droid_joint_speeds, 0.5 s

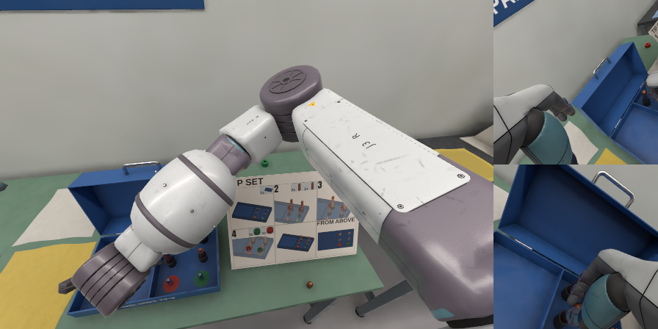R joints 115 -1 -116 121 -131 95 -45, 470 187 91, 5 -2 -100, 99 -11 5, 3, tips 22 45 153, 30 68 154, 5 69 154. L joints 80 110 -52 125 108 -52 -10, 487 496 357, 1 1 -100, -90 44 -1, 119, tips 22 14 152, 30 -130 154, 6 -130 154. Torso joints 480. Base. Head -10 42. Camera 199 -14 649, 73 -13 -67, -17 -98 0

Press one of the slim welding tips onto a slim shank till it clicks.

[-0.01, 0.00, -0.01, 0.00, -0.01, 0.00, 0.00, 1.00, -0.002, -0.002, 0.000, 0.000, 0.000, 0.000, 0.000, 0.000, 0.000, 0.00, 0.00, 0.00, 0.00, 0.00, 0.00, 0.00, 0.00, 0.000, 0.000, 0.000, 0.000, 0.000, 0.000, 0.000, 0.000, 0.000, 0.000, 0.000, 0.000, 0.000, 0.00, 0.00]
